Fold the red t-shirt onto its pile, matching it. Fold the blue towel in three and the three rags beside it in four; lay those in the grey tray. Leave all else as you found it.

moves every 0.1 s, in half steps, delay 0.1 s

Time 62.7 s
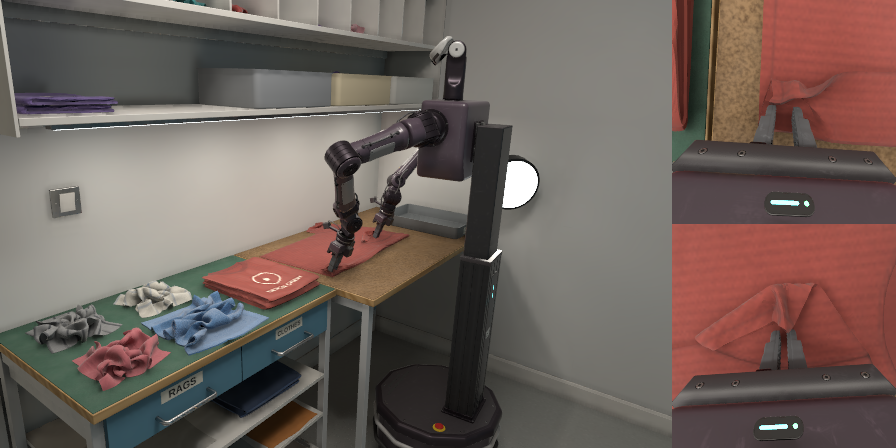C516 R550681808472594519555500583008e616561825 L500680695471594518555501583020e507562625

R460498520 L473500516
R460498520 L475500515
R462498521 L475500515
R460498522 L475500515e489500522
R460500522 L473498516e489498522
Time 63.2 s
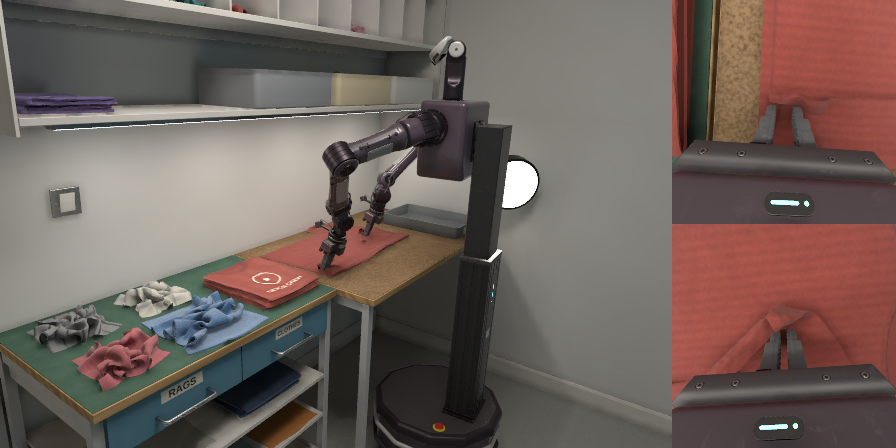C516 R539680814472594519555500583008e609562823 L493680700471594518555501583020e506563629

R460498522 L474498518e491502521
R460498520 L475498515e493504521
R462496521500500500504 L475496515500500500503e493502521
R466488520 L475490515500500500503
R469480517501500502512 L477482515500500500507
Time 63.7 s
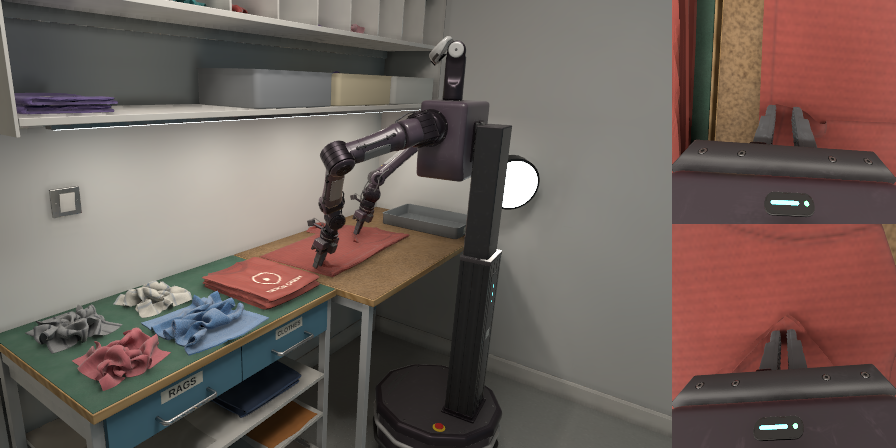C516 R527680820472594519555500583008e602563820 L485680705471594518555501583020e504563634

R475470513e482486497 L479470514
R479462512500500500514 L479462514500500500511
R482458511 L480460512
R486460510500500500506 L482462509497500497505
R491462507 L482460509496500493500
